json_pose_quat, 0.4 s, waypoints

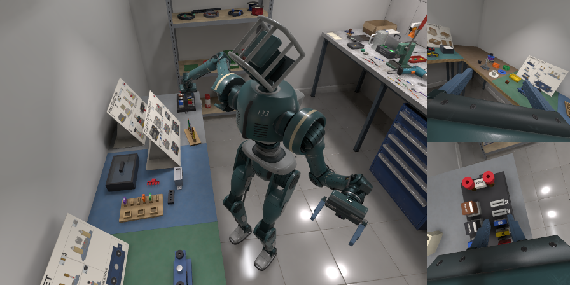R -101 -788 82, -25 -37 -89, -83 56 0, 38. L 272 482 310, 99 11 -7, 11 -99 5, 110. Base. Camera 799 581 1029, -48 -59 -65, -76 65 -4
{"right": {"position": [-0.101, -0.788, 0.082], "rotation": [0.202, 0.454, -0.861, 0.109], "gripper": 0.038}, "left": {"position": [0.272, 0.482, 0.310], "rotation": [0.020, -0.729, -0.058, -0.682], "gripper": 0.110}, "base": [0.000, 0.000, 0.000]}

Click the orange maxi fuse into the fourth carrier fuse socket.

{"right": {"position": [0.006, -0.725, 0.172], "rotation": [0.187, 0.554, -0.807, 0.085], "gripper": 0.046}}
